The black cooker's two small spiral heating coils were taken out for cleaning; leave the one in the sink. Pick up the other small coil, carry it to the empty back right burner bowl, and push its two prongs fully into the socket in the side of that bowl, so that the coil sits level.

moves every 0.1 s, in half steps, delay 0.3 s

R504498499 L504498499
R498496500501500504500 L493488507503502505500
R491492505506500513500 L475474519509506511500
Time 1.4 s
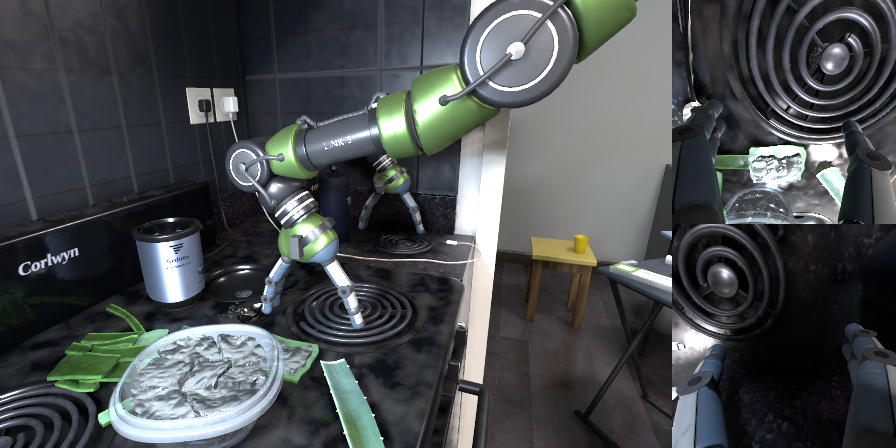C518 R529573485500600500408500540126t500425646i512574647m488574647e588487460 L485573384500600500592500460126t500575645i512426647m488426647e543486359

R485484508511500526500 L454452538515516522500
R487472506515500536500 L440428554522524533500
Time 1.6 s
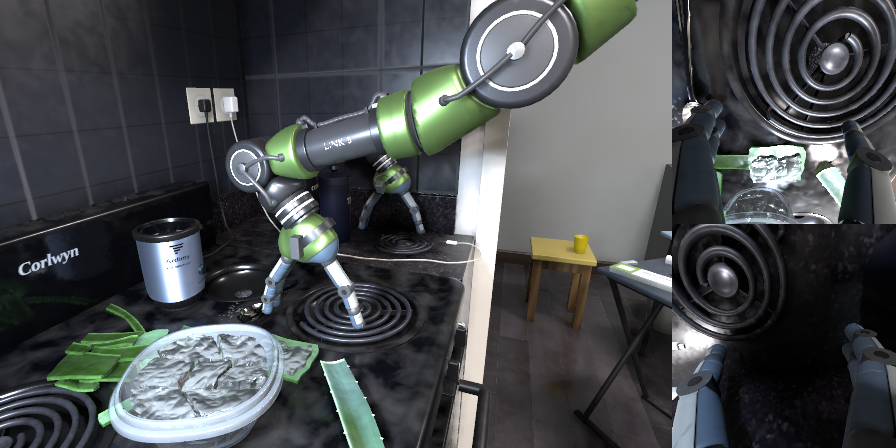C518 R529573485500600500408500540126t500425646i512574647m488574647e588487460 L485573384500600500592500460126t500575645i512426647m488426647e543486359

R504458499518500545500 L450418572525538536500
R528448484520500547500 L474420585526552530500
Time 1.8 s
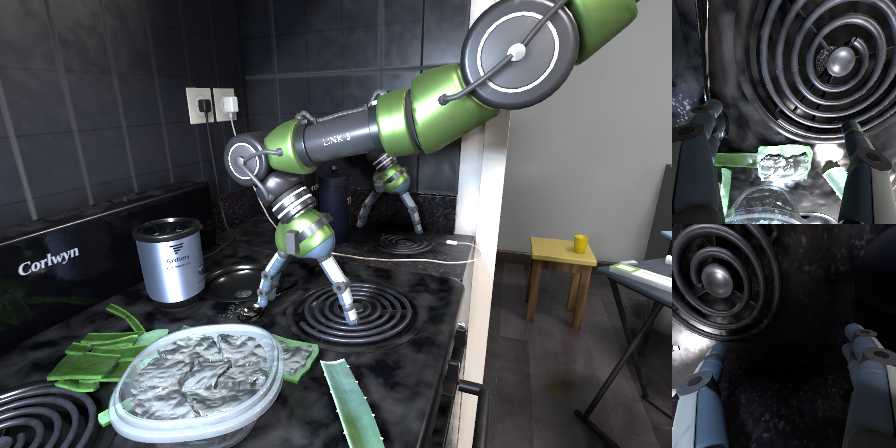C518 R527572486496600502408495540126t500425646i512574647m488574647e589488459 L481570386496600503591505458126t500575645i512426647m488426647e544487359

R553444469518498543500 L507432594521564523500
R570448459515498536500 L532444593516570516500
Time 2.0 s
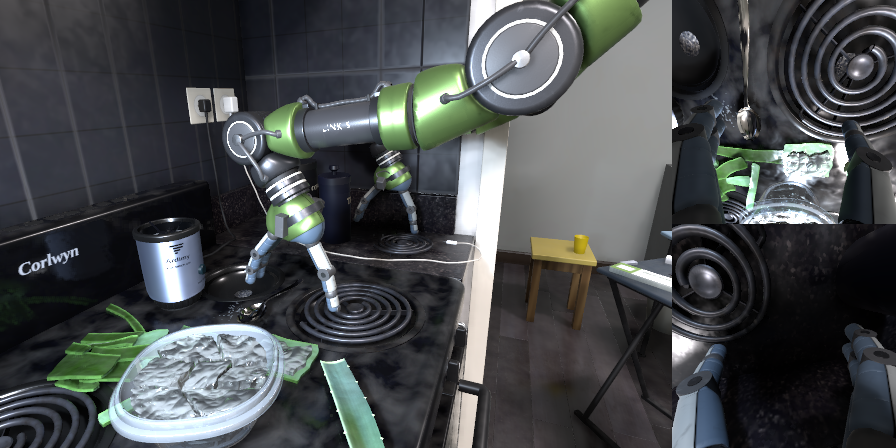C518 R525570487484598507410482539126t500425646i512574647m488574647e595494457 L475564392486598511586518451126t500575645i512426647m488426647e545488359

R579456452512496528500 L548452591512572514500
R586468449509496519500 L557454586511574512500
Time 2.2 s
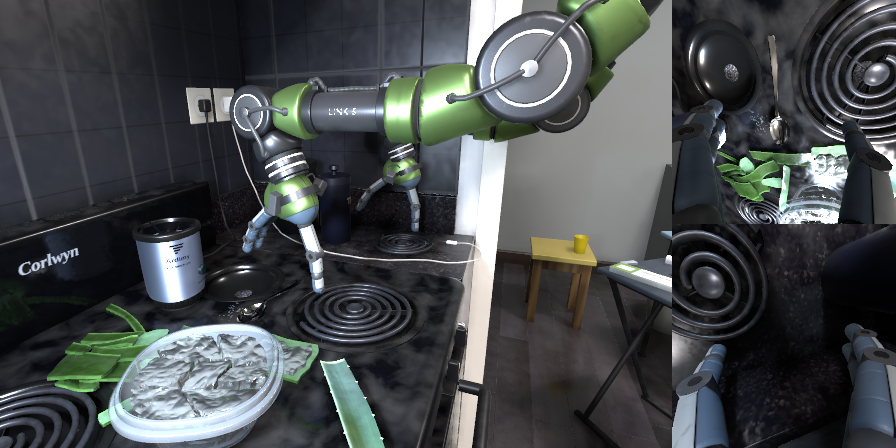C518 R528565485470594513413467538126t500425646i512574647m488574647e606502452 L473557400480596521574529439126t500575645i512426647m488426647e548490360

R588476449506496513500 L561454583509574511500
R590484450503498508500 L564452579505574511500
